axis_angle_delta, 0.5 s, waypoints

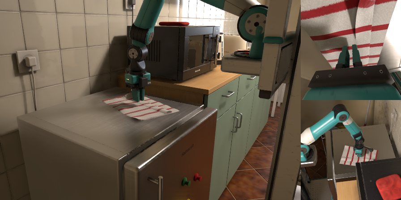R 641 -12 36, 0 -2 -100, -29 -96 2, 12. Camera 41 748 339, 55 -78 -31, -82 -58 1

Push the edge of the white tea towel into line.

position: -0.3 0.2 -0.7; rotation: -0.09 0.97 -0.23 0.3
